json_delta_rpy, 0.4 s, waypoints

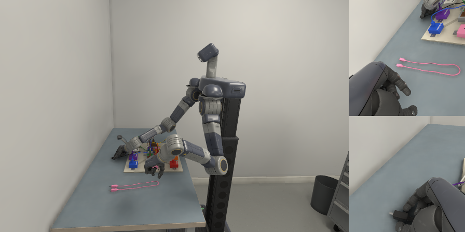R 647 -89 814, 61 9 -78, 15 -99 0, 11, tips 16 29 124, 15 65 126, 7 44 74, -10 40 66, -21 39 59. L 360 368 964, -8 -11 -99, -82 57 0, 9, tips 14 -30 124, 15 -64 125, 6 -44 74, -10 -40 66, -21 -39 60. Base. Camera 380 1158 1485, -11 -96 -27, -99 10 5

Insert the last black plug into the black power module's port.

{"right": {"position": {"x": -0.8, "y": -0.3, "z": -2.6}, "rotation": {"roll": 0.0, "pitch": 0.3, "yaw": 0.0}, "grip": 0.03, "thumb": {"thumb_x": 0.0, "thumb_y": 5.0, "thumb_z": 0.0}, "index": {"index_x": 1.1, "index_y": -7.4, "index_z": 0.2}, "middle": {"middle_x": -0.1, "middle_y": 0.2, "middle_z": 0.1}, "ring": {"ring_x": 0.0, "ring_y": 0.0, "ring_z": -0.2}, "little": {"little_x": -0.2, "little_y": 0.1, "little_z": -0.7}}, "left": {"position": {"x": 0.0, "y": 0.1, "z": 0.1}, "rotation": {"roll": 0.0, "pitch": -0.1, "yaw": 0.0}, "grip": 0.09, "thumb": {"thumb_x": 0.3, "thumb_y": -0.6, "thumb_z": -0.1}, "index": {"index_x": -0.6, "index_y": 0.3, "index_z": -0.2}, "middle": {"middle_x": -0.4, "middle_y": -0.2, "middle_z": -0.3}, "ring": {"ring_x": 0.0, "ring_y": 0.0, "ring_z": 0.1}, "little": {"little_x": 0.2, "little_y": 0.0, "little_z": 0.0}}, "base": {"forward": 0.0, "left": 0.1, "turn_left": 0.0}}
